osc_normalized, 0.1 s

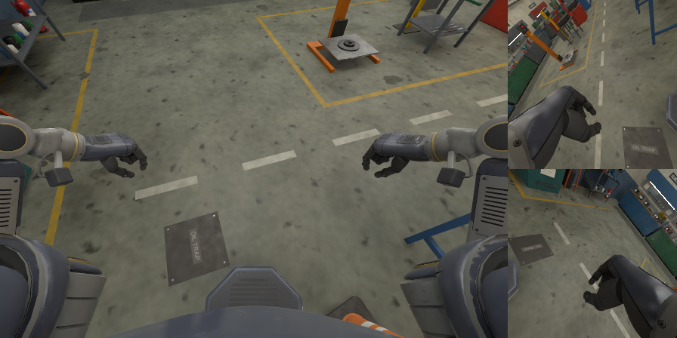R 382 -310 212, 0 -1 -100, 71 71 0, 6, tips 15 32 125, 15 62 125, 7 43 74, -10 40 66, -21 39 59. L 382 310 210, 0 0 -100, -71 71 0, 7, tips 15 -31 124, 16 -63 125, 6 -44 74, -10 -40 66, -22 -39 60. Base. Head 0 57. Camera 101 1 654, 54 0 -84, 0 -100 0

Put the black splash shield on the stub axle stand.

[0.000, 0.003, 0.001, 0.000, 0.000, 0.000, 0.87, 0.000, 0.000, 0.000, 0.000, 0.000, 0.000, 0.000, 0.000, 0.000, 0.000, 0.000, 0.000, 0.000, 0.000, 0.000, 0.000, 0.003, -0.001, 0.000, 0.000, 0.000, 0.85, 0.000, 0.000, 0.000, 0.000, 0.000, 0.000, 0.000, 0.000, 0.000, 0.000, 0.000, 0.000, 0.000, 0.000, 0.000, 0.166, -0.032, -0.064, 0.000, 0.000]
